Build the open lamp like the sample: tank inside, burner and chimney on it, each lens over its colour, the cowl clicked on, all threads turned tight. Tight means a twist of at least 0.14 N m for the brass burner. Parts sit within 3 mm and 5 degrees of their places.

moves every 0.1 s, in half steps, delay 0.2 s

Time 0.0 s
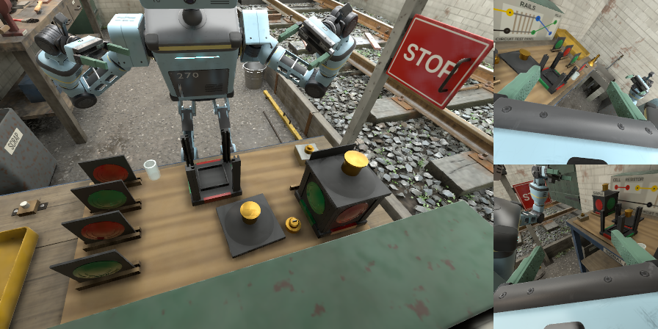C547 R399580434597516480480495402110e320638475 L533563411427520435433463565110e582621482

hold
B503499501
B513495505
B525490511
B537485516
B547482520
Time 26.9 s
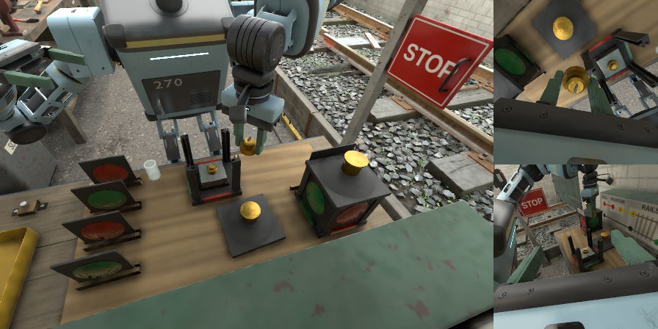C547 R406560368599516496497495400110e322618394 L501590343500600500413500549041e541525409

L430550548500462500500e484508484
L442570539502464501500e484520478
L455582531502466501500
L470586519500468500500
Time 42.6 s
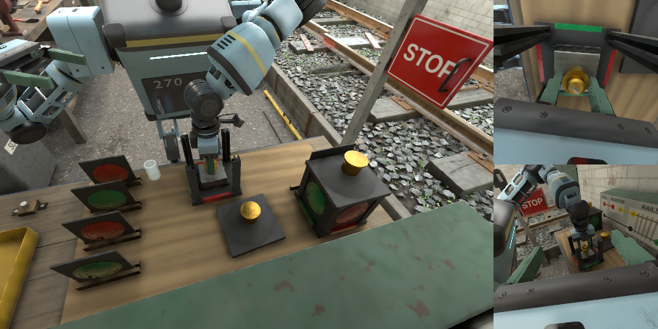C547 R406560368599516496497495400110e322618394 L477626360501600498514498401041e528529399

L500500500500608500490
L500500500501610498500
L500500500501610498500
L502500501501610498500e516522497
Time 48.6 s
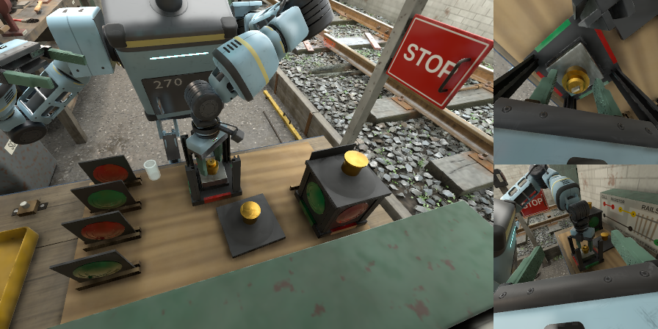C547 R406560368599516496497495400110e322618394 L477627360501600499455499410059e533535398

L500500500500434500460
L500500500500480500460
L500500500502540501460
L500500500500586500490
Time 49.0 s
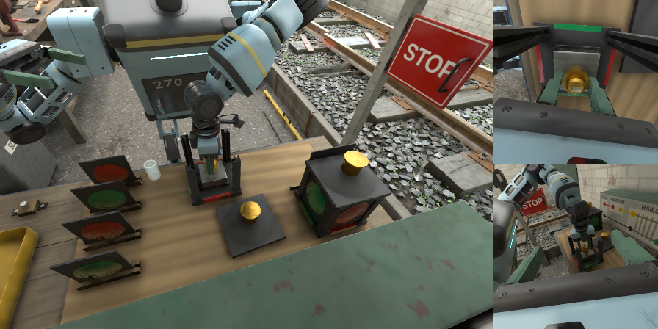C547 R406560368599516496497495400110e322618394 L477626360501600498512498401042e529530399

L500500500500608500490
L500500500500610500490e518524496
L501500498501610498500
L501500498501610498500
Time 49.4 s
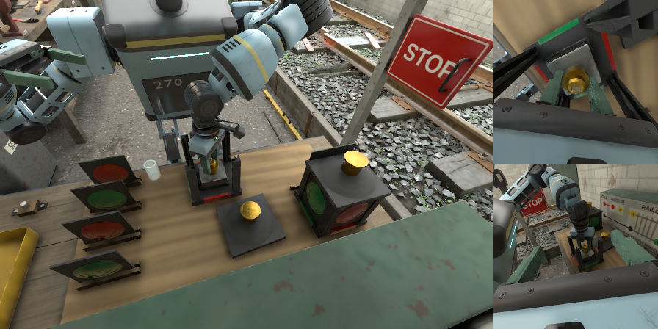C547 R406560368599516496497495400110e322618394 L477627360501600498453499412041e532534398

L502500501501610498500
L502500501500612500500
L501500498500612500500e511518498
L501500498499610497500
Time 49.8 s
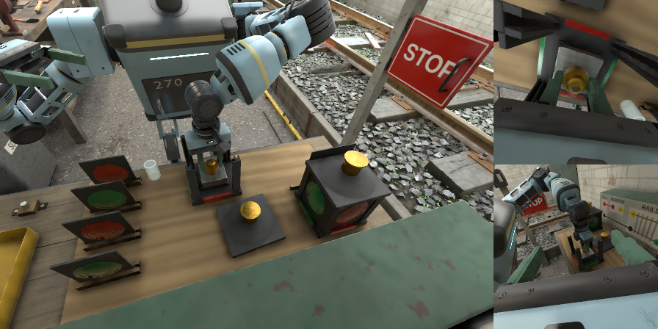C547 R406560368599516496497495400110e322618394 L477627360501600499403500475041e536540398

L501500498499610497500
L503500499498610499500
L503500499498612499500e509518499
L501500498499606497500
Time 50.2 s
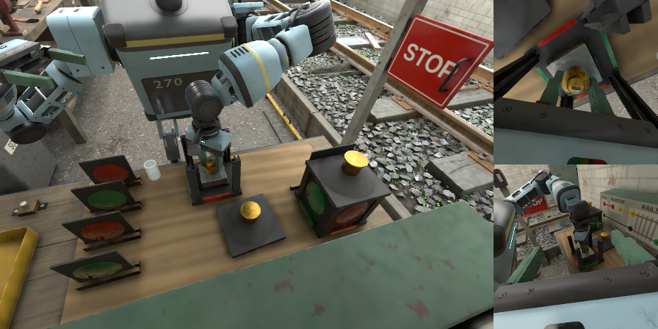C547 R406560368599516496497495400110e322618394 L477627360501600499416501554041e539544397

L501500498499580497500
L501500498498554499500
L501500498498540499500
L501500498498538499500e496498499
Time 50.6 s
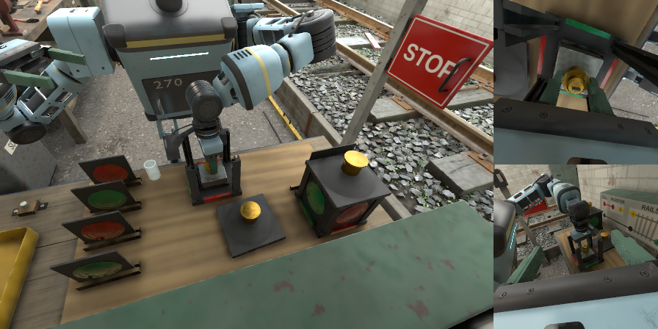C547 R406560368599516496497495400110e322618394 L477627360501600499468501595041e540548397

L501500498498536499500
L501500498499534497500
L501500498499522497500
L501498498498508499500
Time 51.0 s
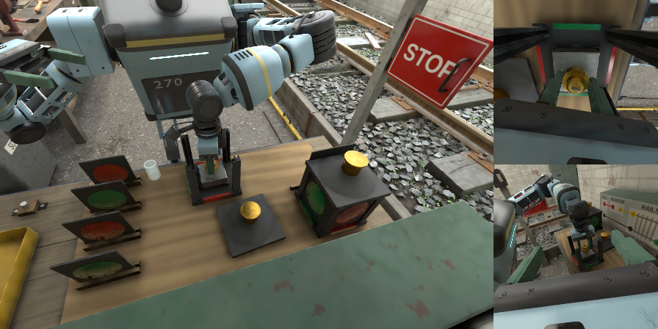C547 R406560368599516496497495400110e322618394 L477627360500600499492501600041e541549397

hold
L501498498498502499500
hold
hold
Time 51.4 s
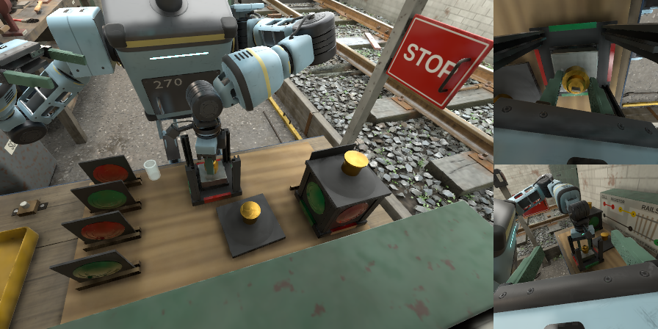C547 R406560368599516496497495400110e322618394 L477627360500600499502501600041e541549397

L501500496498500499512
hold
L500500500
hold
hold
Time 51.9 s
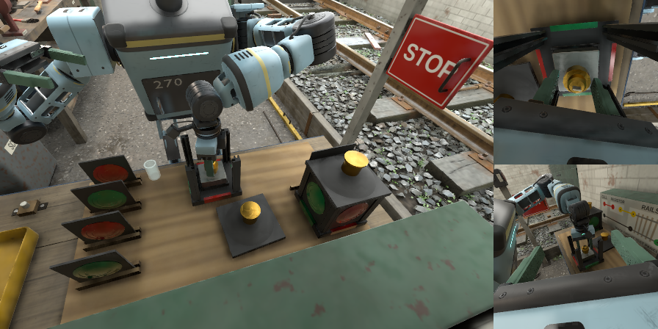C547 R406560368599516496497495400110e322618394 L477627359501600499502501600053e541549397

hold
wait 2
L499500502
hold
hold
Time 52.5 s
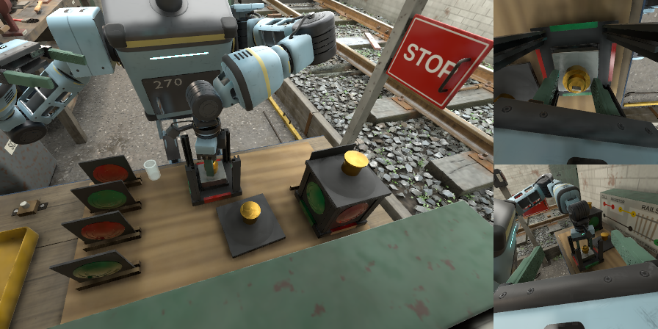C547 R406560368599516496497495400110e322618394 L477627360501600498502502600053e541549397

hold
L500480500
L500458500
L500440500499496502500
L496430501499490504500
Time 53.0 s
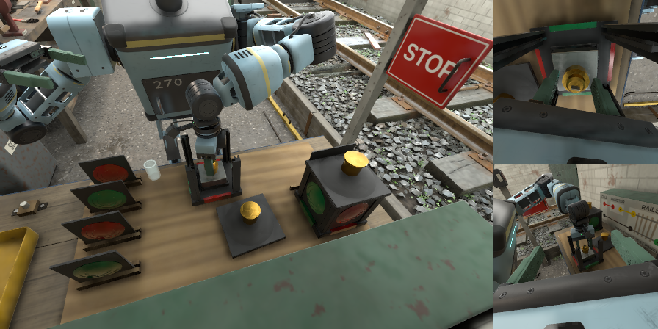C547 R406560368599516496497495400110e322618394 L477625360501600498502502600053e541548397

L487428502495480507500e504460518
L477430505492470510503e504458520
L467442510492466512500e497462516
L456454510493466514500
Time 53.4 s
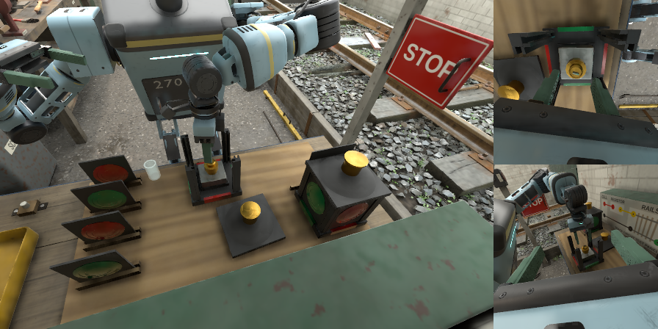C547 R406560368599516496497495400110e322618394 L476613360499600497496503600053e542541400

L447466511493468514500
L440474515491466514500
L433482517492466512500
L428490519494466513503
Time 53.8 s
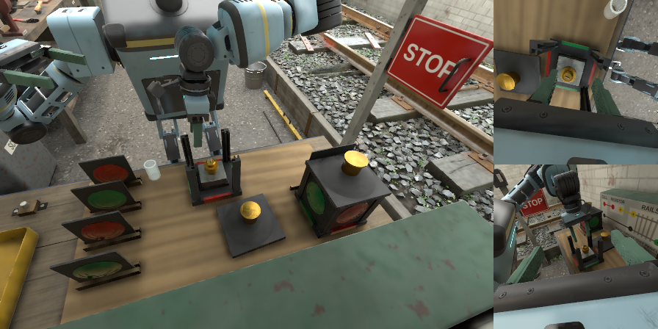C547 R406560368599516496497495400110e322618394 L467600362490599489468508595056e540534402

L428498517493466514500
L430506518491466514500
L435516517491466514500e444474495
L440524515491466514500
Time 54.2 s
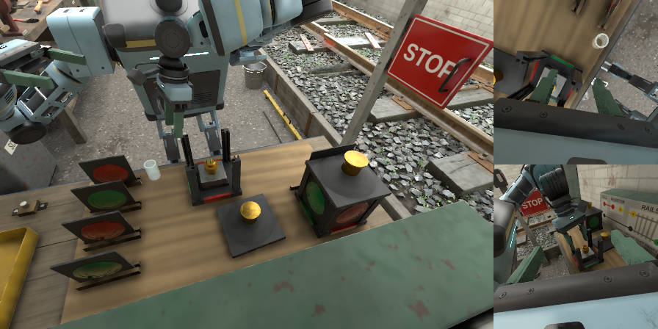C547 R406560368599516496497495400110e322618394 L452598366484597479445509583059e532529401

L449532512491466514500
L456542510493464514503
L464552506493464514500
L473556503492468512500e457522479
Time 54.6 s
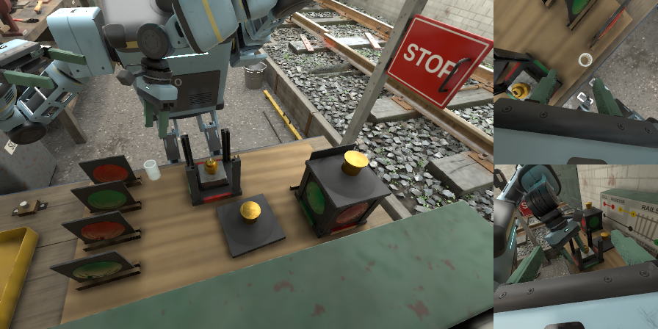C547 R406560368599516496497495400110e322618394 L440602368482594470427508568059e520524400

L487536502495480507500e486542472
L496512501499492504500e516548474
Le522548478
Le522552478
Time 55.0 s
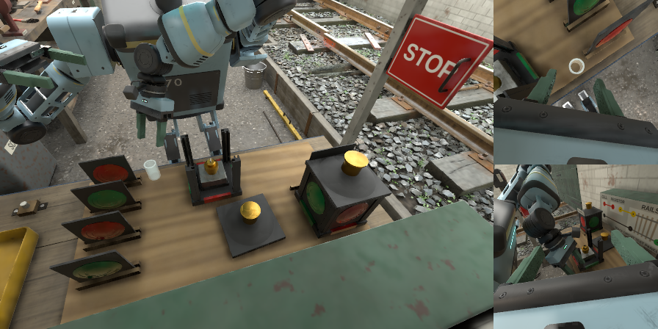C547 R406560368599516496497495400110e322618394 L433613370482590460412504548062e511529395

L501500498e517552481
L498522499497492503500e504546482
L494550498495480509500e485546482
L492558497495480509500
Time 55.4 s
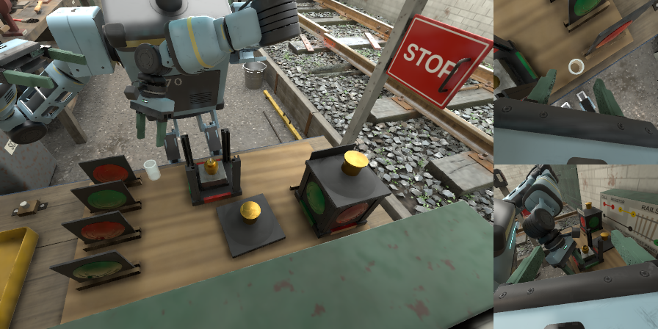C547 R406560368599516496497495400110e322618394 L433613370482590460412503547062e516539391

L494550492496486505500
L496530492499492502500
hold
L500502500500500500500
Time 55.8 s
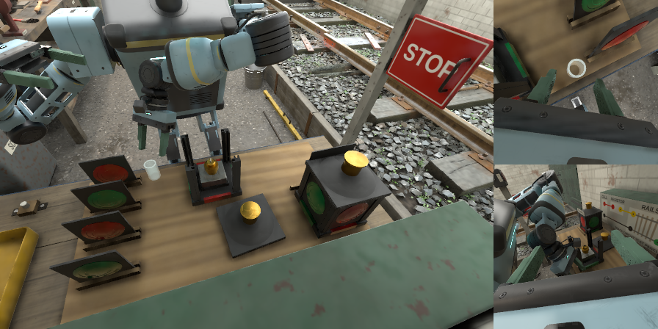C547 R406560368599516496497495400110e322618394 L431624369483587454407500536062e513548388

hold
hold
L498510495
L495522490
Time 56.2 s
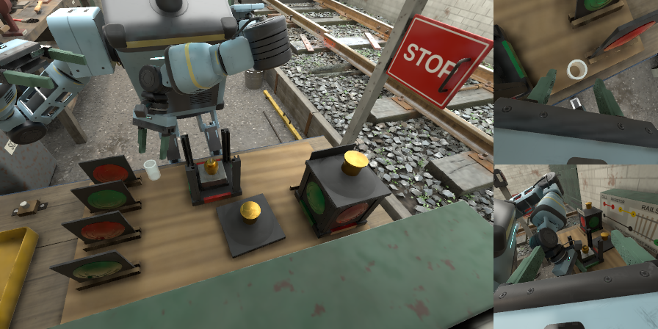C547 R406560368599516496497495400110e322618394 L431625369483587454406500535062e512549387

L493532485
L491534482498500499500
L491534482
L493530485e489514496
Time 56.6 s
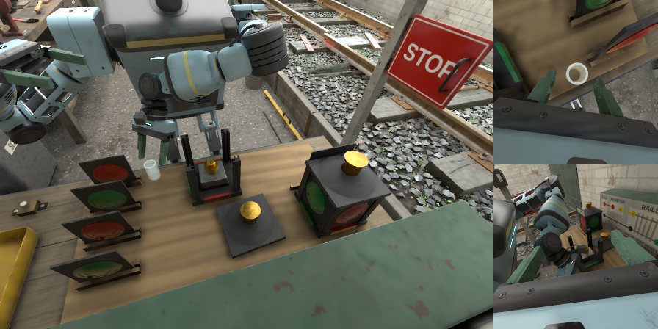C547 R406560368599516496497495400110e322618394 L430630366483587454406500535062e511552386

L495520490
L499508496
hold
L500500500500500500497
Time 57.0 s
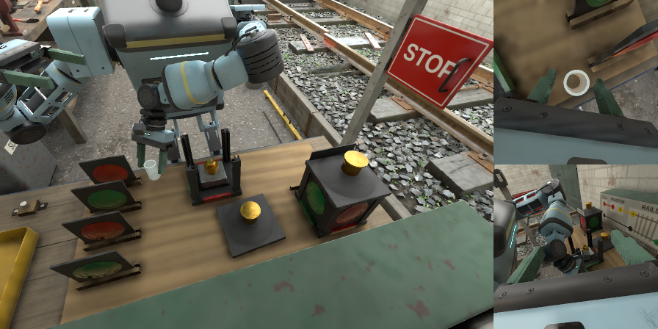C547 R406560368599516496497495400110e322618394 L429636363483587454406501535062e508556385

hold
L500500500500500500497
hold
L500500500500500500497
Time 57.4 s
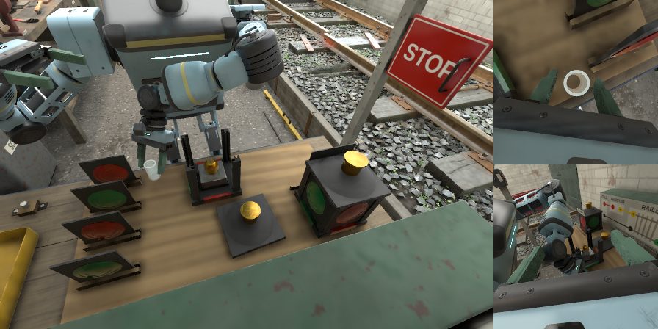C547 R406560368599516496497495400110e322618394 L429636363483587454406501535056e508556385

hold
L500500500500500500497
hold
L500500500500500500497
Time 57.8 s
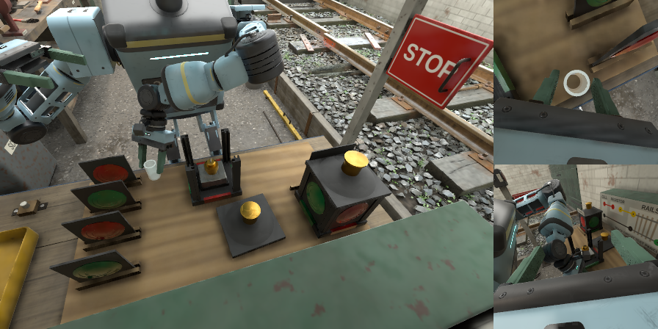C547 R406560368599516496497495400110e322618394 L429636363483587454406501535050e508556385

hold
L500500500500500500497
hold
L500500500500500500497
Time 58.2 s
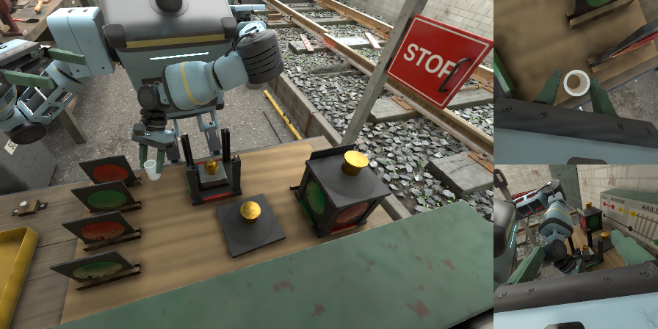C547 R406560368599516496497495400110e322618394 L429636363483587454406501535044e508556385

hold
L500500500500500500497
hold
L500500500500500500497
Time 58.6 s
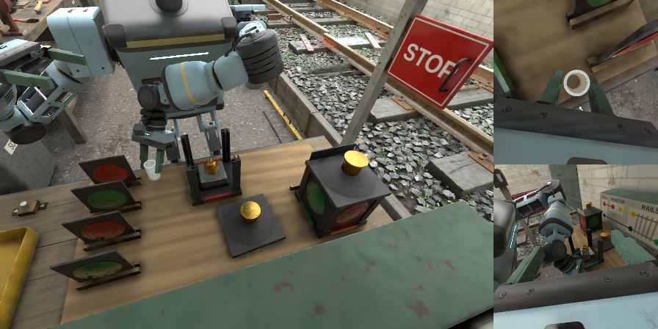C547 R406560368599516496497495400110e322618394 L429636363483587454406501535038e508556385

hold
L500500500500500500497
hold
L500500500500500500497
L500500500500500500497
L500500500500500500497
L500500500500500500497
L500500500500500500497
L500498500500500500497
L500486500500500500497
L500466500500500500497
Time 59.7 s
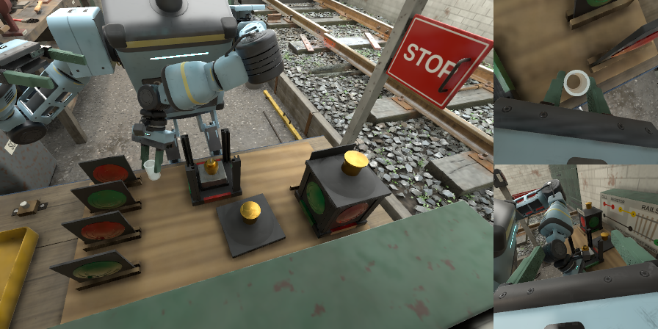C547 R406560368599516496497495400110e322618394 L429636363483587454406501535035e508556385

L503440499500498500497
L504416499500498500497e516446514
L508402501500498500497e523438519
L515396499500496500497e526440522
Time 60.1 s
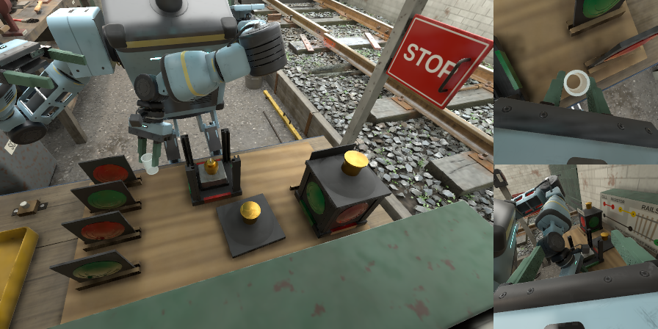C547 R406560368599516496497495400110e322618394 L429626363484587453406501534035e510552386

L529396497500496500497e538444526
L542400495500496500500e549450530
L564414493500496500497e567462534
L582434490500494500497e580470538
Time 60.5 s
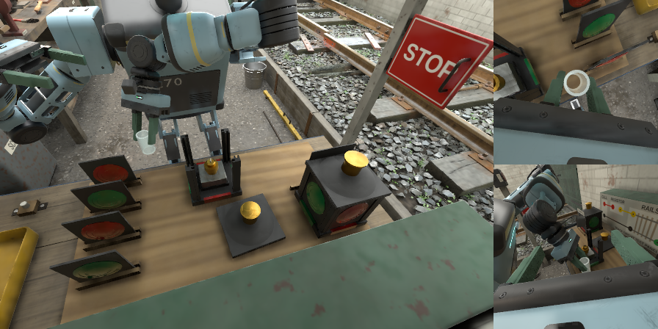C547 R406560368599516496497495400110e323618394 L434604363485587453405500531035e516539391

L598460487500494500497
L606482488501496498497
L610506488501496498497
L608522487500494500497
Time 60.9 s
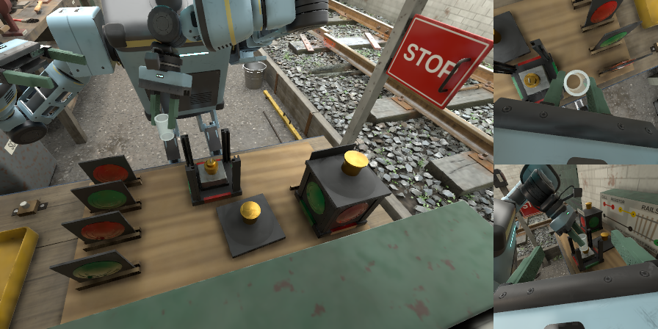C547 R406560368599516496497495400110e322618394 L449592361486587452404500528035e532533399

L591544489500494500497e572532536
L568562492500496500497e549536523
L540564495500496500497e529536508
L516556497500498500497e508532494
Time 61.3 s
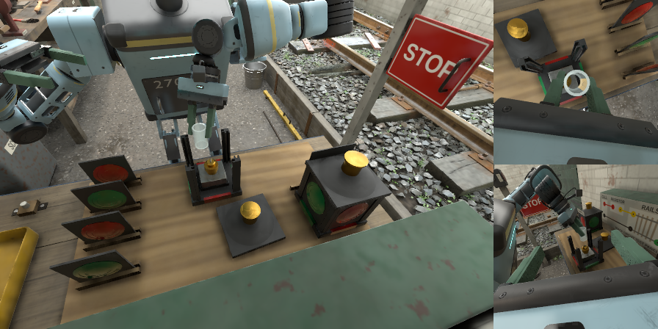C547 R406560368599516496497495400110e322618394 L473598359488587452403500524035e551539408

L503534499500498500497
L499514502501500498497
L499502502501500498497
L500500500500500500500
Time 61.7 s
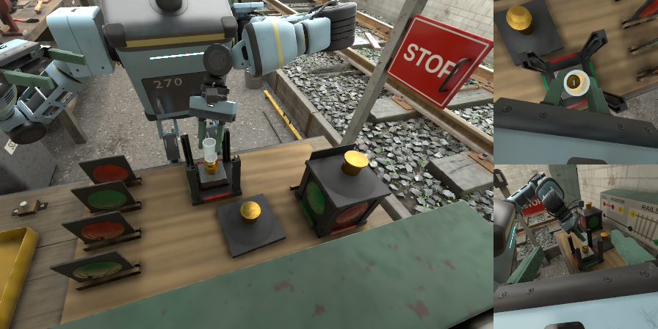C547 R406560368599516496497495400110e322618394 L477608358488587452403500523035e555545408

hold
L500502500500500500497
L497506501500500500497
L497510501500500500497
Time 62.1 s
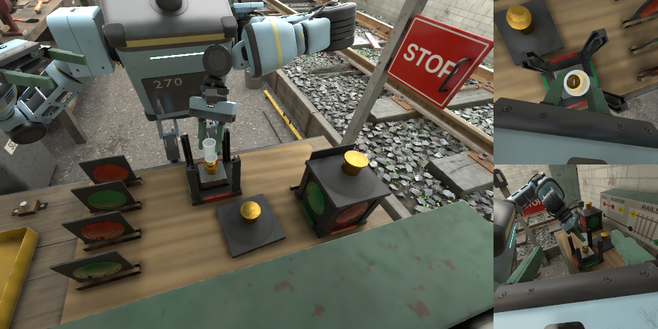C547 R406560368599516496497495400110e322618394 L477608358489587452403500523035e555545408

L497512501500500500497
L497512501500500500497
L497510501499500502497
L500510500499500502497
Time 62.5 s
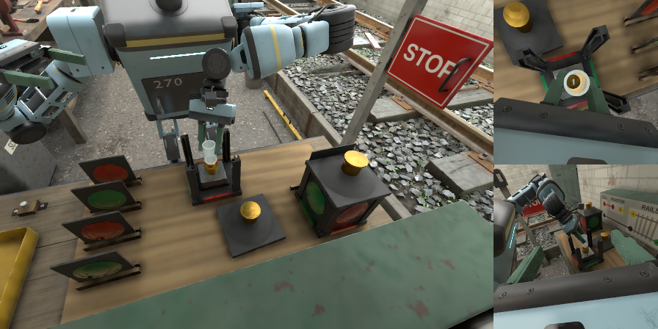C547 R406560368599516496497495400110e322618394 L476610358489587452403500523035e555547407

L500512500500500500497
L500512500500500500497
L500510500
L500510500
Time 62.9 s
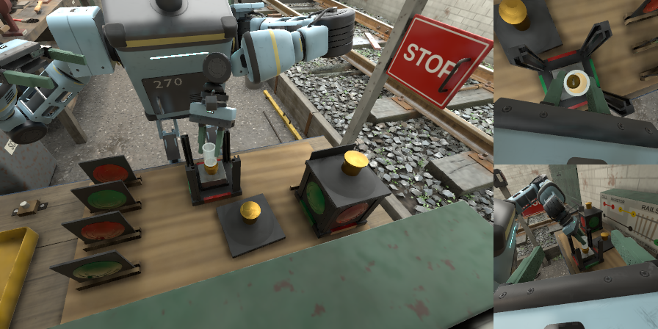C547 R406560368599516496497495400110e322618394 L476613359488587452403500523035e555548407

L500512500500500500497
L500510500500500500497
L500506500500500500497
hold
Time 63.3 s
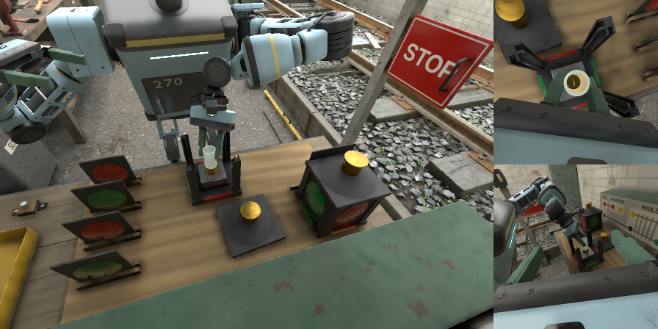C547 R406560368599516496497495400110e322618394 L476615359488587452403500523035e555550406

hold
L500502500500500500520
hold
hold
hold
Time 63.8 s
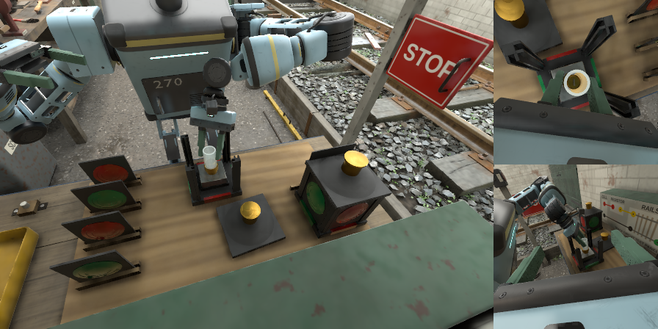C547 R406560368599516496497495400110e322618394 L476616359488587452403500523046e555550406

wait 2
R500512494499498508496 L500480500
R498526489500494517491 L502460501e500472511
R497536484500492523500 L514440503500496500500e505456523
R496542482499492527493 L527430507500492500500
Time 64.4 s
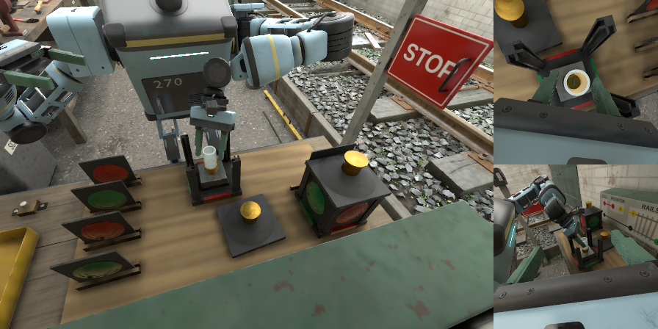C547 R406561367598518497497495400106e322617394 L476614359488587452403500523055e555550406

R497548478497492533500 L555434517500488500500
R496552475498490535492 L584448525501484498500
R496552475498490535500 L600462529501484498500e562490583
R495552477499490534492 L602470529500484500500
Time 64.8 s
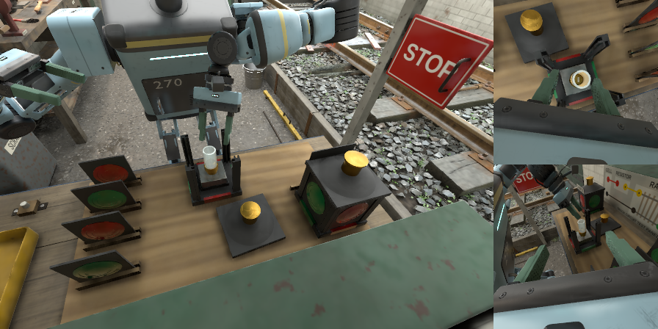C547 R405570363593537502505494400094e318610392 L482601360491587451402500518055e559542414

R493554477498490535500 L604474530500484500500
R493552477498490535490 L602476529500484500500
R493548478497490533500 L596476527500484500500e541518588
R493546478498490531487e488426485 L592478528501486498500e532514585
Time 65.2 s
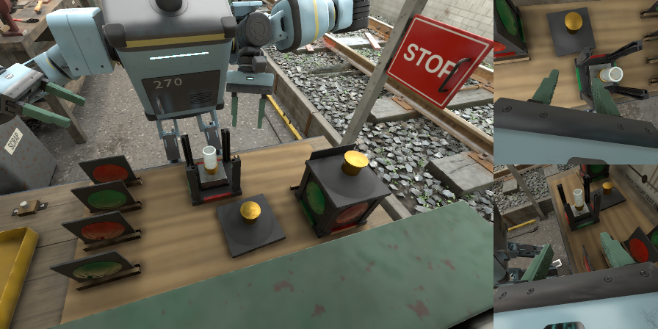C547 R404581358580560509514496401078e313597390 L504593367497587451400500506055e573542433

R492544480498492529500e505456474 L584478525501488498500
R489544482500492530500e519494464 L579478521501488498500
R491546482500492530483 L568482517500488500500
R493546483498492529500 L556486515500490500500
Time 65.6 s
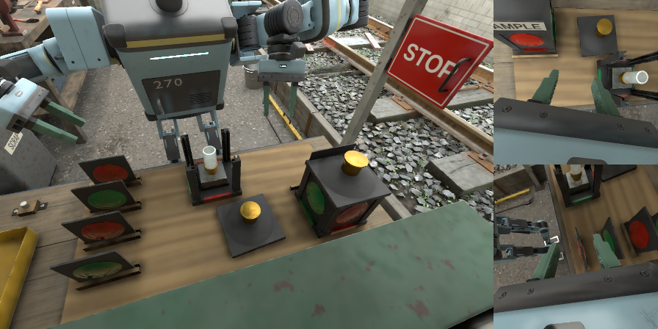C547 R402591353563577513522499402055e311583386 L524588373502587450400500495055e580546451

R496544488500492525489 L540492512500494500500
R501538496500494517500 L519494507
R504530501499498510500 L506498502
R504516501
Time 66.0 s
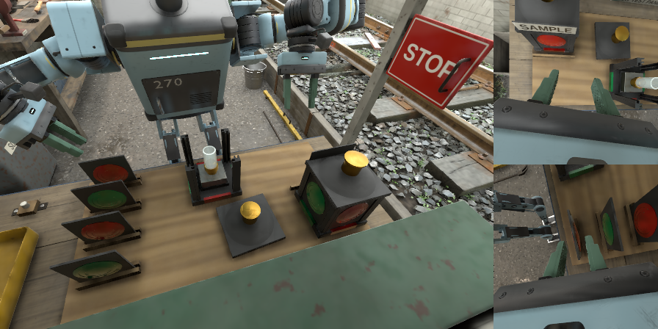C547 R401601350545588516528504404030e318588377 L537585376505587451401500489055e583550461

R500504500500500500500
hold
hold
L498500499
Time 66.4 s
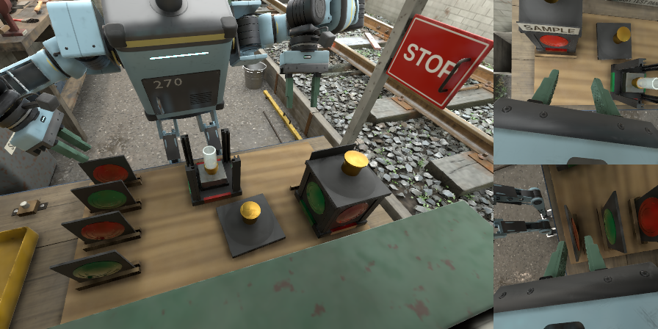C547 R401605350541590517529505404030e319590376 L538585376506587451401500488055e583551462

hold
hold
hold
R504512506
R509526512
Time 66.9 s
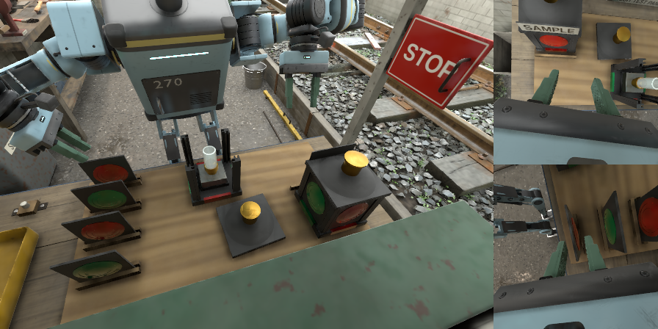C547 R401605350541590517529505404030e319590376 L537585376506587451401500488055e583551462

R514534515502498501500
R516536514
R516534510
R513528506
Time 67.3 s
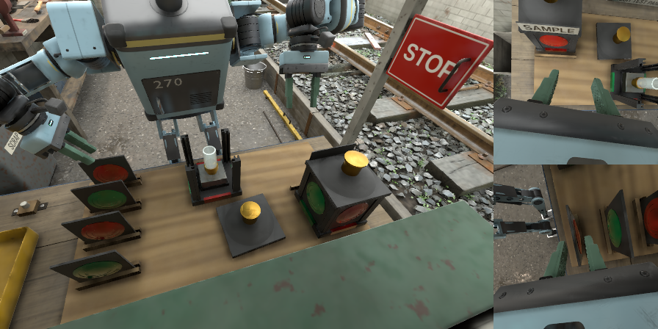C547 R402608352541590517529505404030e319591377 L537585376506587451401500488055e583551462

R507518505
hold
hold
R500500500500500500470
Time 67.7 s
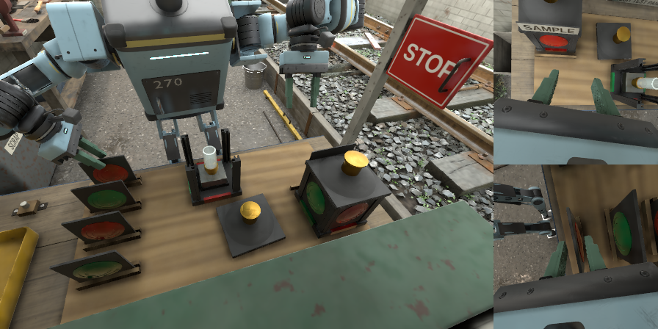C547 R405615354541590518530506405030e319593377 L537585376506587451401500488055e583551462

hold
hold
hold
hold
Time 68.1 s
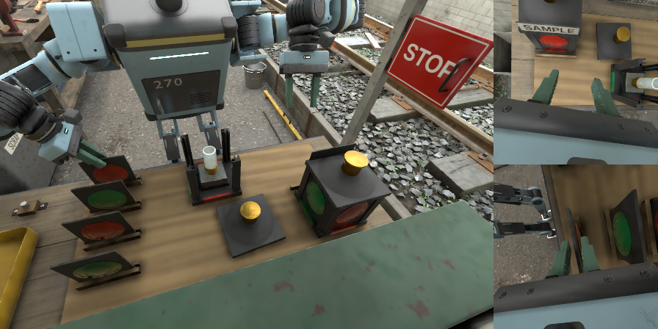C547 R405615354541590518530505405011e319593377 L537585376506587451401500488055e583551462

hold
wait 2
R500480500
R502456501
R507432498
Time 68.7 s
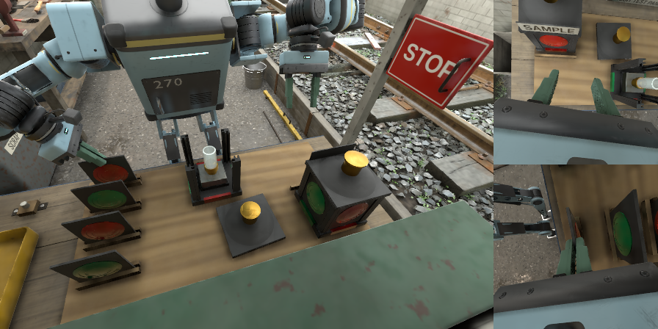C547 R405615354541590518530505405004e319593377 L537585376506587451401500488055e583551462

R513416498
R535412497
R559418495498500499500e572478426
R584432491e574456426
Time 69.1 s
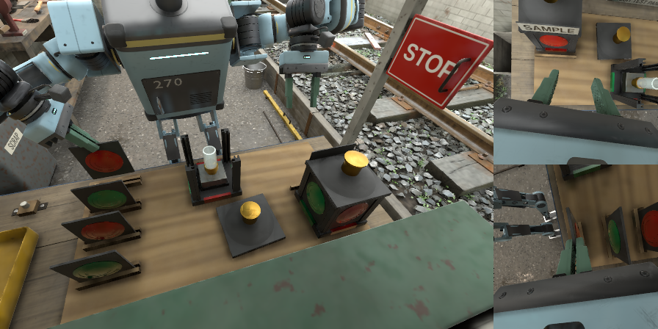C547 R408600354540590517529505405004e324592371 L537585376506587451401500488055e583551462

R597448489e579450432
R601460489498500499500e577452442
R603464489497502497500e587460450
R604464487e594468456
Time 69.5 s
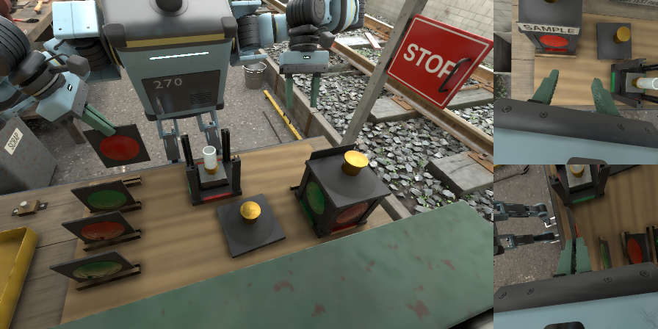C547 R426587352540590517530505405004e341584355 L537585376506587451401500488055e583550462

R604466487
R604466487498500499500
R605466490e592456479
R605466490e587446488
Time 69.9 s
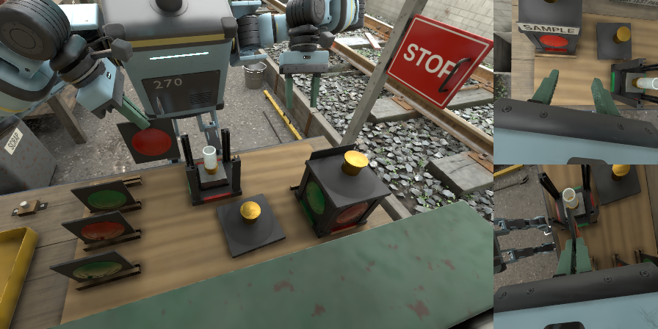C547 R445580349541590515529503404004e361576345 L537585376506587451401500488055e583551462

R602466487497502497500e589452495
R599474488e585464500
R589488489e577478504
R560510491498500499500
